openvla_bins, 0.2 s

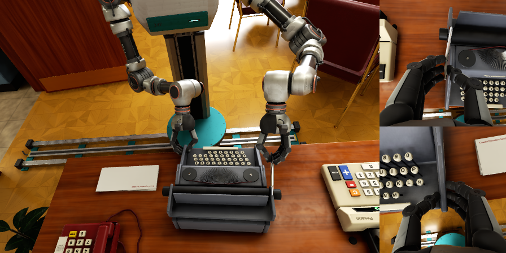R -20 91 979, 5 96 27, -99 1 14, 9, tips 0 -12 144, 23 14 146, 0 14 146, -23 14 146. L 268 99 782, 4 97 25, -99 0 14, 0, tips 0 14 145, 23 -3 145, 0 -3 145, -23 -3 145. Camera 851, -11 -64 -76

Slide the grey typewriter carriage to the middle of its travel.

128 128 128 128 128 128 0 128 124 131 128 130 129 128 130 129 128 130 129 127 128 128 128 128 128 0 128 132 131 128 126 129 128 126 129 128 126 129
